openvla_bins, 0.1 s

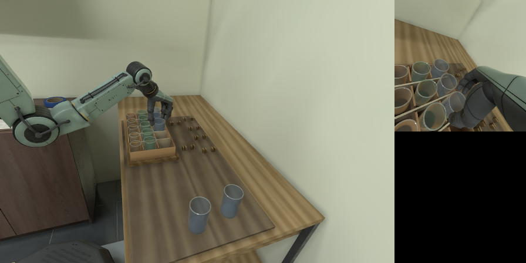R -178 -59 893, -10 86 50, 54 -37 75, 61, tips 20 15 149, 31 94 150, 8 95 150, -13 51 68. Base. Camera 1331, 10 -86 -50

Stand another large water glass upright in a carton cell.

130 120 120 128 130 129 153 128 128 128 128 128 128 128 128 128 128 128 130 128 128 128
